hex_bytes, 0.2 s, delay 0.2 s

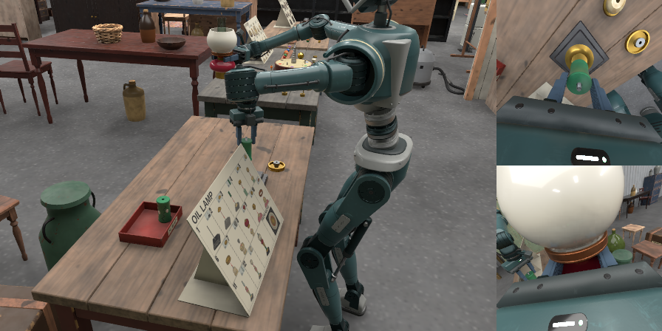R -107 404 1674, -68 1 -73, -73 -1 68, 53. L 2 617 1324, 0 100 -1, 93 0 37, 42. Base. Camera 805, 1 48 88, 100 -1 0

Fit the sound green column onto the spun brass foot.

8008008008008008008BA8038048B2800800800AAD800800800
